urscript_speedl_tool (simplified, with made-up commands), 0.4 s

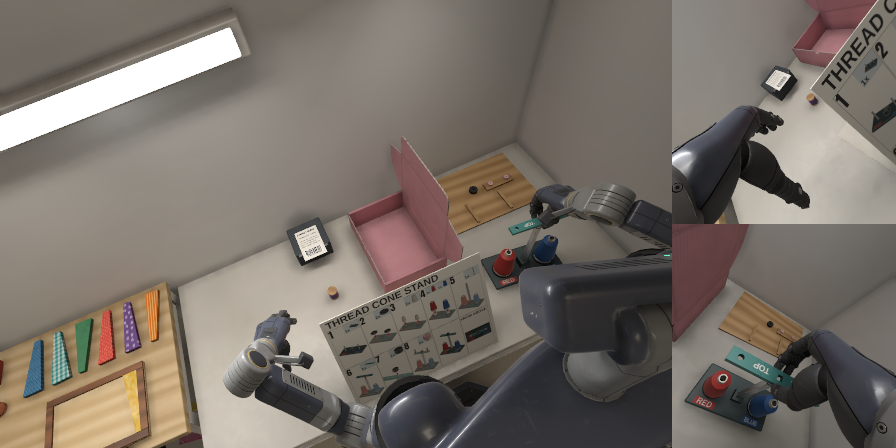R 363 903 565, -3 100 1, -23 -2 97, 17, tips 15 30 125, 24 61 126, 6 62 125, -10 42 56, -22 42 51. L -280 933 294, 0 100 0, -1 0 -100, 96, tips 15 12 123, 21 -106 124, 4 -106 125, -13 -107 122, -28 -104 102. Base. Camera 1151, -15 82 55, 98 18 0

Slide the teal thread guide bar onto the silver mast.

right: speedl(in_tool([0.000, -0.002, 0.021, -0.01, 0.01, 0.02]), a=5)
right: rq_move(249)
right: set_thumb([0.000, 0.000, 0.000])
right: set_index([-0.001, -0.003, -0.002])
right: set_middle([0.000, 0.000, 0.000])
right: set_ring([0.000, 0.000, 0.000])
right: set_little([0.000, 0.000, 0.000])
left: speedl(in_tool([0.000, 0.000, 0.000, 0.00, 0.00, 0.00]), a=5)
left: rq_move(0)
left: set_thumb([0.000, 0.000, 0.000])
left: set_index([0.000, 0.000, 0.000])
left: set_middle([0.000, 0.000, 0.000])
left: set_ring([0.000, 0.000, 0.000])
left: set_little([0.000, 0.000, 0.000])
set_base([0.000, 0.000, 0.000])
